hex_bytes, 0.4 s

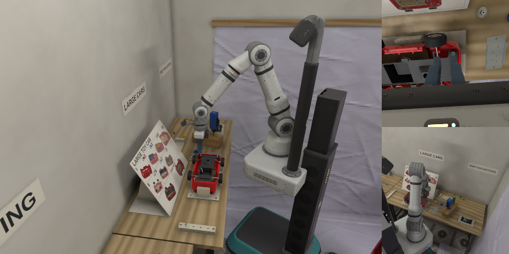R 34 734 1191, 0 100 -1, 18 1 98, 15. Camera 867, -1 45 89, 100 2 0

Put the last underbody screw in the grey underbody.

8063A57DD7F77F7802D15
